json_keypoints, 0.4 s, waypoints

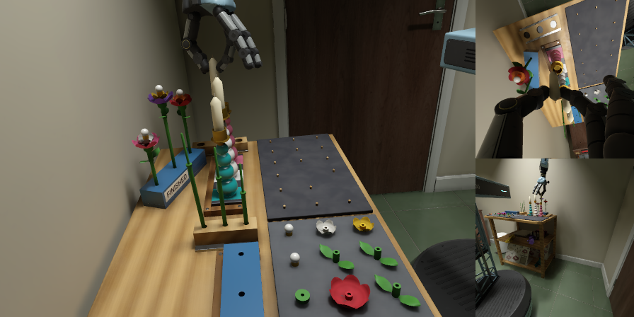R 311 759 1079, -18 8 -98, -61 -79 4, 14, tips 0 -20 175, 30 98 175, 0 17 178, -30 98 176. Base. Camera -502 951 1252, 86 -24 -46, -31 -94 -10
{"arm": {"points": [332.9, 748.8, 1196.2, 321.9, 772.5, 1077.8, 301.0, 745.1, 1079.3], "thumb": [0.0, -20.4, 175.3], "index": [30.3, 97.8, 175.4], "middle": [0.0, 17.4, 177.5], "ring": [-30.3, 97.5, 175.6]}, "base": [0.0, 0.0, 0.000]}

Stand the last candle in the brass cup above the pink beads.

{"arm": {"points": [320.6, 745.3, 1195.2, 304.5, 762.8, 1077.2, 292.3, 746.9, 1078.2], "thumb": [0.0, -5.8, 169.5], "index": [30.3, 97.4, 175.6], "middle": [0.0, -5.5, 167.6], "ring": [-30.3, 97.1, 175.8]}}
